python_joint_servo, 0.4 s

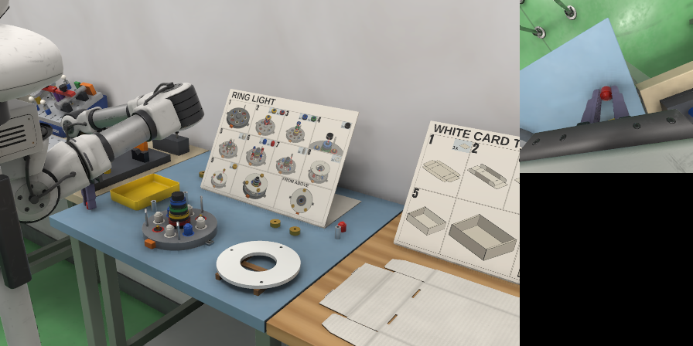R joints 14 104 -101 117 -82 74 -67, 560 298 17, -1 0 -100, 22 97 0, 20. Torso joints 594. Base. Camera -219 -927 668, 72 58 -38, 62 -78 -2
arm.servo_j([0.242, 1.814, -1.764, 2.037, -1.428, 1.291, -1.166])
arm.gripper.move(0.020)
torso.move(0.594)
base.move(0.000, 0.000, 0.000)

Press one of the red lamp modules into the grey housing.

arm.servo_j([0.337, 1.892, -1.666, 2.089, -1.328, 1.332, -1.174])
arm.gripper.move(0.000)
